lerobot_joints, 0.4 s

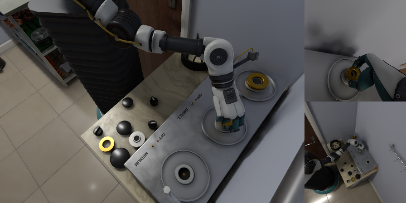R joints 42 8 48 -27 -69 61, 619 -397 128, 2 -2 -100, 50 -86 2, 41, tips 15 18 124, 24 75 126, 6 75 125, -10 42 56, -22 42 51. Torso joints 449. Base. Camera 493 -700 683, -20 50 -84, 97 22 -9
{"j1.pos": 42.0, "j2.pos": 7.7, "j3.pos": 47.9, "j4.pos": -27.1, "j5.pos": -68.8, "j6.pos": 61.1, "grip.pos": 43, "thumb_x.pos": 14.8, "thumb_y.pos": 18.4, "thumb_z.pos": 124.4, "index_x.pos": 23.8, "index_y.pos": 74.7, "index_z.pos": 125.6, "middle_x.pos": 6.4, "middle_y.pos": 74.5, "middle_z.pos": 125.3, "ring_x.pos": -10.4, "ring_y.pos": 42.3, "ring_z.pos": 55.8, "little_x.pos": -22.1, "little_y.pos": 41.6, "little_z.pos": 50.6, "t1.pos": 448.9, "forward.pos": 0.0, "left.pos": 0.0, "turn_left.pos": 0.0}

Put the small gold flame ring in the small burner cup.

{"j1.pos": 42.0, "j2.pos": 7.7, "j3.pos": 47.6, "j4.pos": -27.2, "j5.pos": -68.5, "j6.pos": 61.3, "grip.pos": 27, "thumb_x.pos": 15.9, "thumb_y.pos": 34.5, "thumb_z.pos": 122.0, "index_x.pos": 22.7, "index_y.pos": 66.2, "index_z.pos": 124.3, "middle_x.pos": 6.3, "middle_y.pos": 68.0, "middle_z.pos": 123.3, "ring_x.pos": -10.6, "ring_y.pos": 42.5, "ring_z.pos": 55.7, "little_x.pos": -21.8, "little_y.pos": 41.6, "little_z.pos": 50.5, "t1.pos": 448.9, "forward.pos": 0.0, "left.pos": 0.0, "turn_left.pos": 0.0}
